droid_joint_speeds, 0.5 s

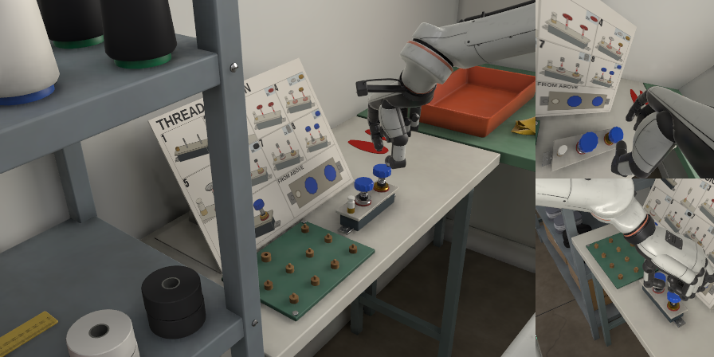R joints 3 -12 125 -45 46 43, 539 -86 106, 1 0 -100, 79 -62 1, 30, tips 22 31 156, 23 102 157, 9 63 100, -14 58 88, -31 56 80. Torso joints 304. Base. Camera -41 831 656, 62 -62 -48, -72 -69 -5

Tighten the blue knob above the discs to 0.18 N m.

[0.22, -0.23, -0.18, 0.67, 0.16, -1.29, 0.78, 0.000, 0.000, 0.000, 0.000, 0.000, 0.000, 0.000, 0.000, 0.003, 0.000, -0.001, 0.007, -0.001, -0.001, 0.009, 0.000, 0.000, 0.000, 0.000]
